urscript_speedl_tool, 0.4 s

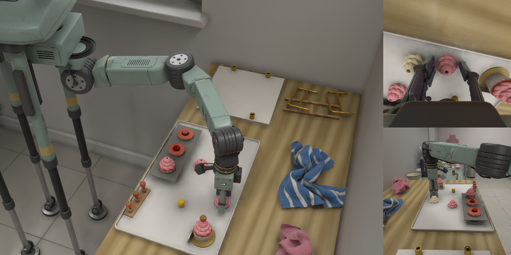R 98 1095 870, 0 100 0, -15 0 -99, 55. Camera 1940, 0 68 74, 100 0 0

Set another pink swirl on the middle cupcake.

speedl(in_tool([0.000, -0.001, 0.003, 0.00, 0.00, 0.00]), a=5)
rq_move(159)
